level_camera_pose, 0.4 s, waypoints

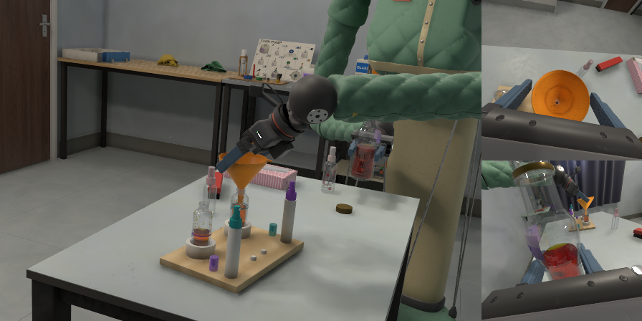R 353 314 1401, -39 13 -91, -92 -3 39, 58. L 25 275 1072, -56 71 43, 59 -2 81, 110. Base. Camera 449, 2 25 97, 100 -9 0
R588578600461513409408497539058 L506569518444571543559498581110 B500500500

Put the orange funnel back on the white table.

R592591602463514408407500537054
